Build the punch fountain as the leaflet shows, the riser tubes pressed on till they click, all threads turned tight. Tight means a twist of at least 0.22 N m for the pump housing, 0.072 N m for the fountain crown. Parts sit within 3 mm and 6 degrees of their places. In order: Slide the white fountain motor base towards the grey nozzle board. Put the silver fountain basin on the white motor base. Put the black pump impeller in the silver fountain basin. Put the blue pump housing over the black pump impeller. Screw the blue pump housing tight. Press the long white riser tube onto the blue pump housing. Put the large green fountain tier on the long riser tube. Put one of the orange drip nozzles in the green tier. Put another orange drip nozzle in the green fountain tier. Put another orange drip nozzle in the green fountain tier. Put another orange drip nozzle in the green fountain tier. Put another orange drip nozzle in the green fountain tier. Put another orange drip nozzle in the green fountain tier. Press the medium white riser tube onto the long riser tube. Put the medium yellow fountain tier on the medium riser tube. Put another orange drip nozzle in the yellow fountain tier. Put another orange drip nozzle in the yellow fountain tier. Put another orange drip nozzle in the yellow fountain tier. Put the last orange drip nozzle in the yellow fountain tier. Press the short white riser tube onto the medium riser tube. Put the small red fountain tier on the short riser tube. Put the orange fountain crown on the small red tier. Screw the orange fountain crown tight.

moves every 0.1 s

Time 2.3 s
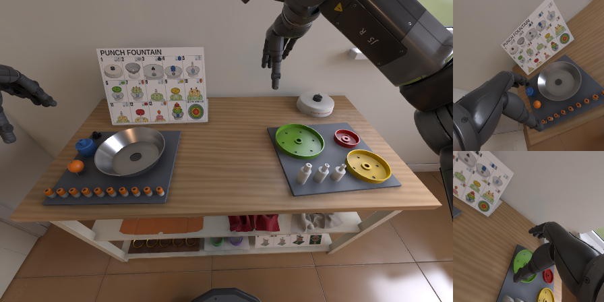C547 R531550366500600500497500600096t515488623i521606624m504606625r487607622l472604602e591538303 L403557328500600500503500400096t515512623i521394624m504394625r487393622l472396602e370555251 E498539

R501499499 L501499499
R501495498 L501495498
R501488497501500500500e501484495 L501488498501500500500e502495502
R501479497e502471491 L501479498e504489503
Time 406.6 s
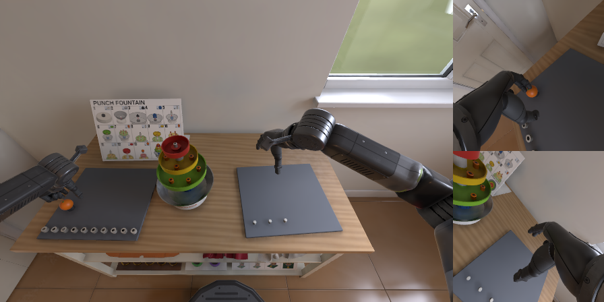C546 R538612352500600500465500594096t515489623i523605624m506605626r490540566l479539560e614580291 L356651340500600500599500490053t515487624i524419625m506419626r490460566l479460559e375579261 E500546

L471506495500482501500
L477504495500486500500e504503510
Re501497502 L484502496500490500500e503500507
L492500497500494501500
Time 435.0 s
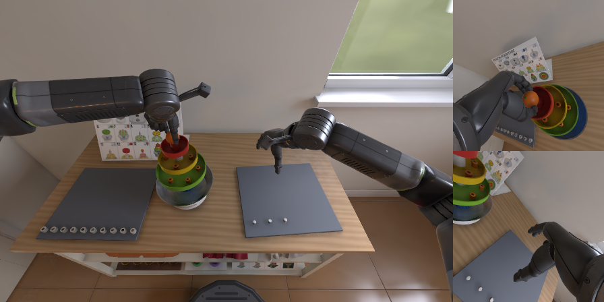C546 R538611352500600500466500594096t515489623i523605624m506605626r490540566l479539560e614579291 L461593359500600500542500409035t516477624i524428625m506427625r490460563l479461556e400538302 E500546

L498500498500550500500t500488498l501499498
L498500498500553500500t500487497r500500497l500500498
L499500499500550499500l500500498e477506478
L499500499500546499500r500499497l500500498
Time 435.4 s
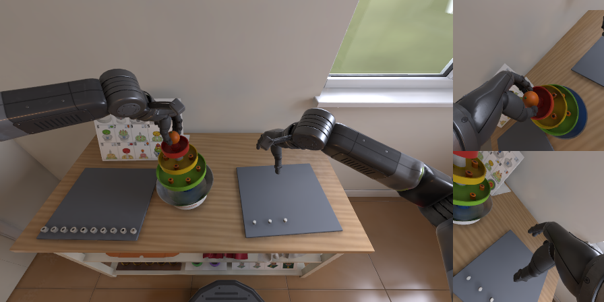C546 R538611352500600500466500594096t515489623i523605624m506605626r490540566l479539560e614579291 L461593358500600499471499404035t516477624i523428625m506427625r490460559l479460553e388541292 E500546

L499500499500542499500
L499500500500542499500
L499500500500542499500i500506499r499499498l500499499e503509505
L499500499500544499500
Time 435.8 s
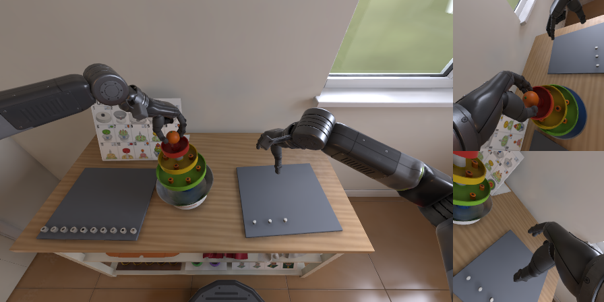C546 R538612352500600500466500594096t515489623i523605624m506605626r490540566l479539560e614579291 L461594359499600499421499438035t516477624i523428625m507427625r490458557l479460552e386545291 E500546

Re500498500 L500500499500546499500e514510516
L500500500500548500500
L500499500500550500500
L500500500500552500500
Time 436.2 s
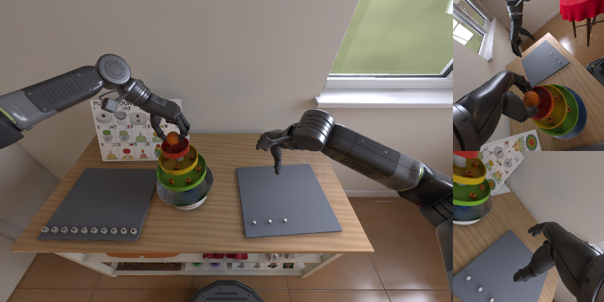C546 R538612352500600500466500594096t515489623i523605624m506605626r490540566l479539560e614579291 L461594359499600500400499502035t516477624i524428625m507427625r490458556l478459551e394550299 E500546

L500500500499553500500e544503531
L501500499499552500500
L501500499500553500500
L501499499500548500500t499493499i499503500m500505499e548496522
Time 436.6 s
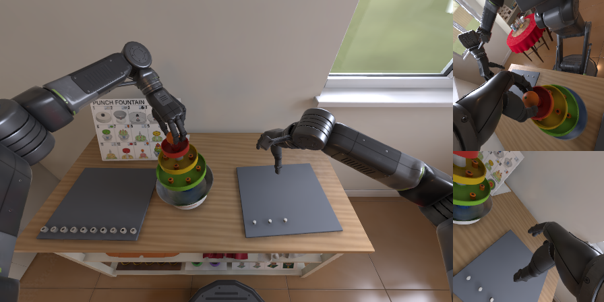C546 R538611352500600500466500594096t515489623i523605624m506605626r490540566l479539560e614578291 L461593359500600501428500570035t516477624i524428625m507427625r490458556l478459551e413550310 E500546

L501499499499538501500t500499500i500501500m500501500
L501499499499525501500t500501500i500499500m500499500
L500500499500513501500t500501500i500498500m500498500
L500499499500499501500t499502500i500498500m500498500
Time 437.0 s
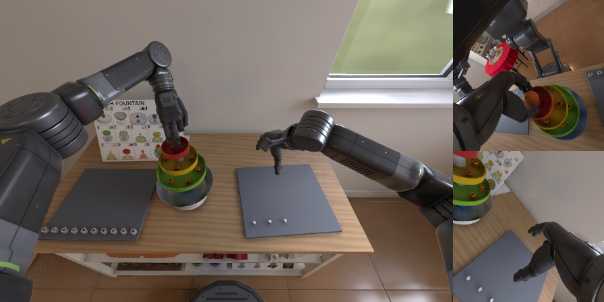C546 R538612352500600500466500594096t515489623i523605624m506605626r490540566l479539560e614579290 L461595359500600500461500592038t517479624i524427625m507426626r490458556l478459551e423550314 E500546

L500499498500486500500t499502500i500497500m500497500
L499499498500473500500t499504500i500496500m500497500e475501491
L498499498500459500500i500497500
L498499498500451500500r500501502l500501502
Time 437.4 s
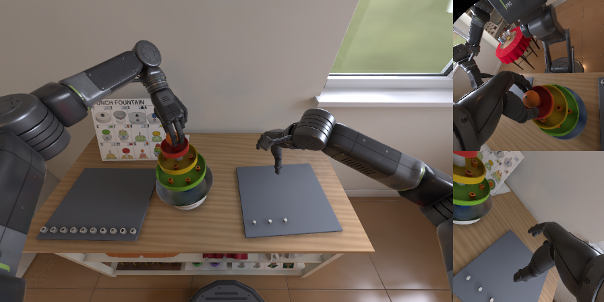C546 R538611352500600499466501594096t515489623i523605624m506605626r490540566l479539560e614578290 L461594359499600500431499572045t516483624i524423626m507422626r490458556l478459551e414549311 E500546

L499498498500448500500r500503503l500501504e453500475
L499499498500447499500t499501500r500501506l500501503
L500498498501447499500l501501505
L500498498501448499500r500501503l501501504e466491471
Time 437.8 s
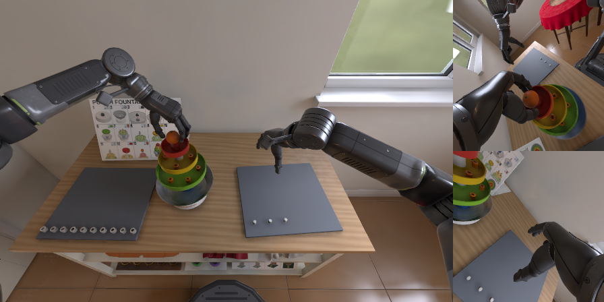C546 R538611352500600500466500594096t515489623i523605624m506605626r490540566l479539560e614578291 L461593358499600499400499505047t515484624i524422626m507422626r490460562l478460555e395549299 E500546

L501499498500449499500r500500502l501501504
L501499499501451499500r500500502l500500502e480478477
L501499499501455500500r500500502
L501498499500459500500r500500502
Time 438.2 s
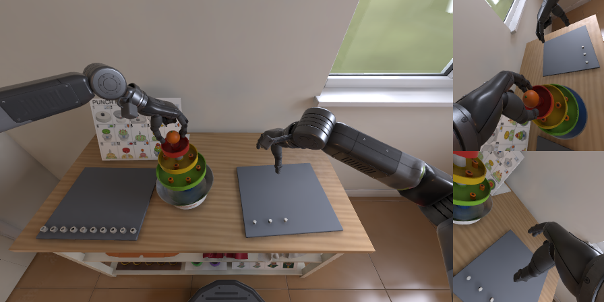C546 R538611352500600500466500594096t515489623i523605624m506605626r490540566l479539560e614578291 L461593359499600500421499439047t515484624i524422626m507422626r490460564l478461559e387540290 E500546

L502498498500460499500
L501499498500460500500e503497503
L501499499500459500500e505511509
L501499500500454500500
